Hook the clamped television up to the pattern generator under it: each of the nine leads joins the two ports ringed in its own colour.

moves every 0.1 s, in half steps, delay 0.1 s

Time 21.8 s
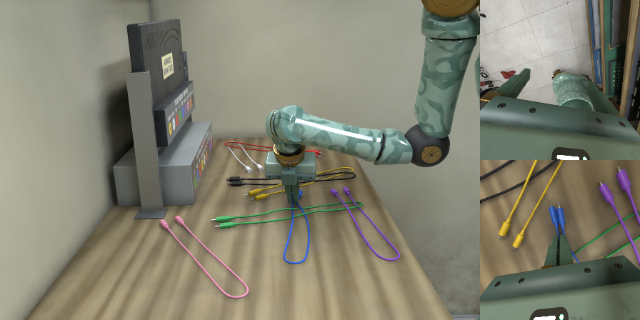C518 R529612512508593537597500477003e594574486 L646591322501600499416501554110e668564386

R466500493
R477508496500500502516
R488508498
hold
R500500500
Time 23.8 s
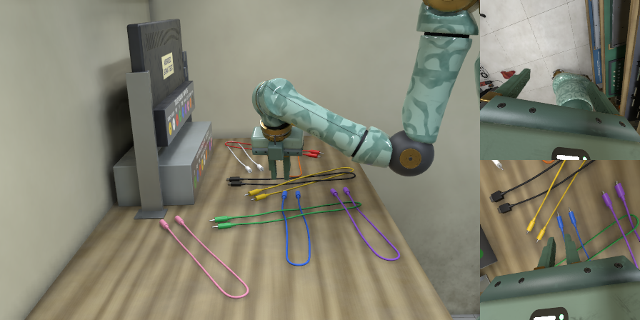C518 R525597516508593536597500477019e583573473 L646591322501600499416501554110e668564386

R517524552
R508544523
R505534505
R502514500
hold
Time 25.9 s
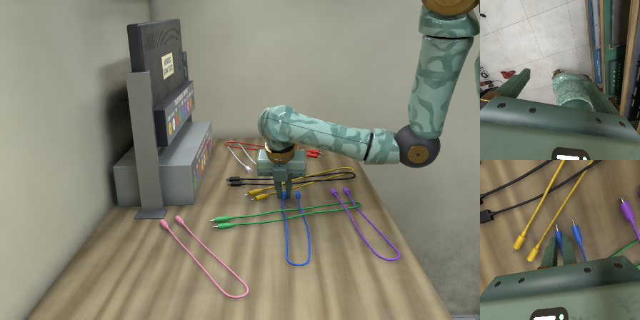C518 R526614522508593536598500479011e592574485 L647591322501600499416501554110e668564386

hold
hold
R498476502500496500500
R493452505500488500500
R482442513500466500500
R471448519500440500500e509492555
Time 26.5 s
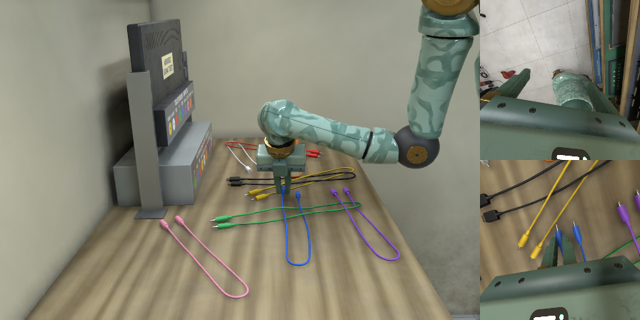C518 R526609522506593537599500483011e591574484 L646591322501600499416501554110e668564386

R461460523500424500500e521482590
R458472525500418500500e526472605
R454484526500416500500e524460610
R451494524500414500500
R447500525498416500500
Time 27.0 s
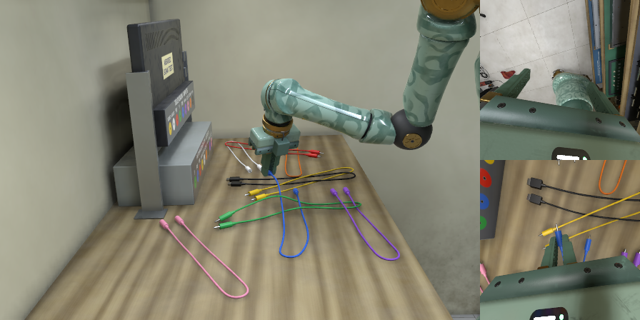C518 R514600528481593532585499553011e595565511 L647591322500600499416501554110e668564386

R445502525498416500500
R439504526498416502500
R434508527500418502500
R429510524500428502500
R428512520500442502500
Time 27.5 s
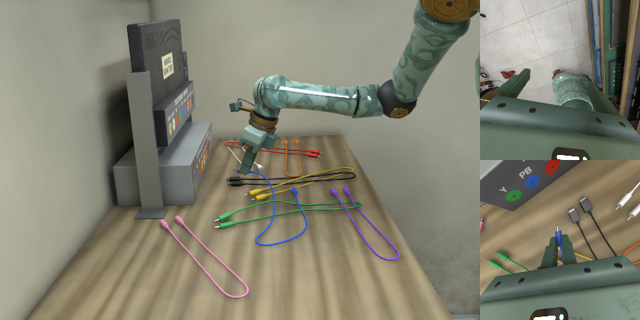C518 R500601534465593513533500594011e592555525 L647591322500600499416501554110e668564386

R438512514500466502500
R451510510500486500500
R472506505500496500500
hold
R498498500
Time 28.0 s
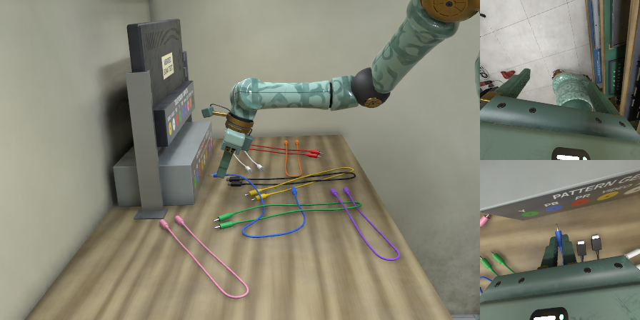C518 R486604537463593502505500600011e578549527 L646591322501600499416501554110e668564386

hold
hold
hold
R498500502
R494502503498502500500
R490502504
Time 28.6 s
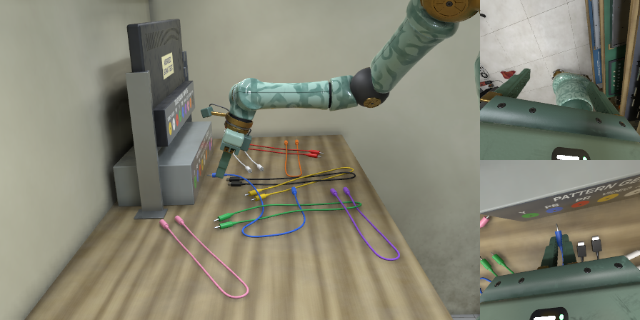C518 R486604537463593502505500600011e578549527 L647591322501600499416501554110e668564386

R490500502500502500500
R490500502
R488498502
R488498502
R490500502
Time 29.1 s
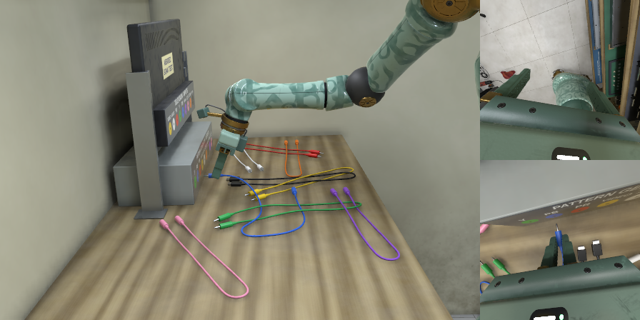C518 R483604538463593502506500600011e574549526 L647591322501600499416501554110e668564386

R490500500
R488498500
R488498502
R488498502
R490498502
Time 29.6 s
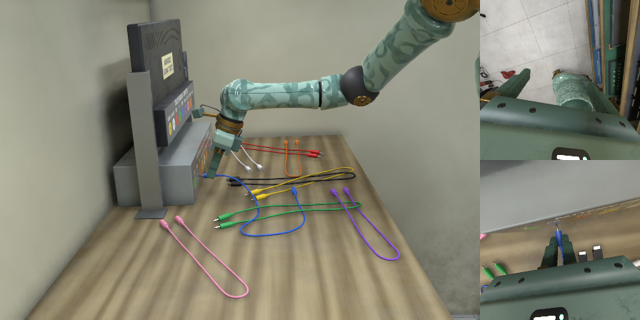C518 R480604538463593502506500600011e572548525 L647591322501600499416501554110e668564386

R486500502
R486500502
R487500504
R485500505
R482500503
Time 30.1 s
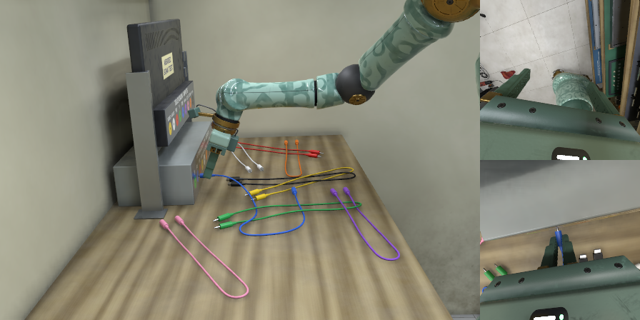C518 R478604538463593502506501600011e569547525 L647591322500600499416501554110e668564386

R478500504
R476500504
R481500505
R487500504
R490500504
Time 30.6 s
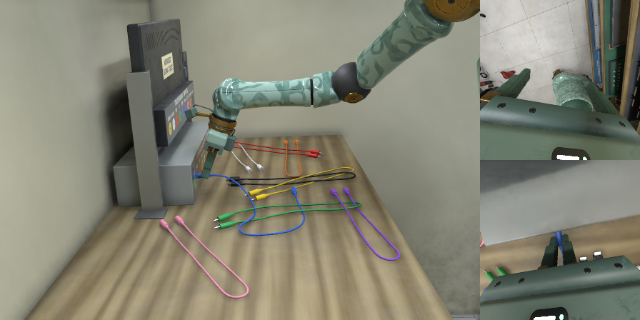C518 R476604538464593501506501600011e566546524 L647591322500600499416500554110e668564386

R494500503
hold
R494500503
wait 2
R498500500500500500500
hold
